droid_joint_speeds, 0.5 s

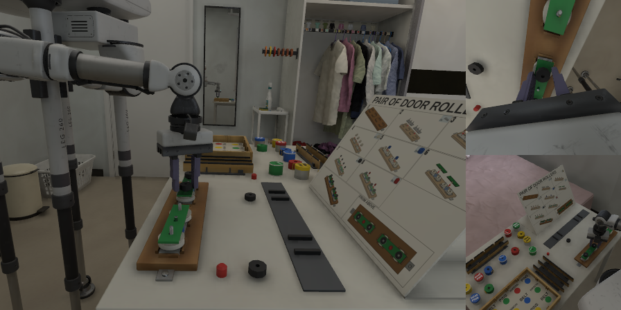R joints 99 95 -93 121 -87 85 69, 563 -259 56, 0 0 -100, -73 -68 0, 33. Torso joints 558. Base. Camera 792 -794 274, -22 94 -25, 97 23 4

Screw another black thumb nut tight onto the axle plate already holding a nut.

[0.00, -0.02, 0.04, 0.00, 0.00, 0.04, -2.20, 0.70, -0.008, 0.000, 0.000, 0.000]
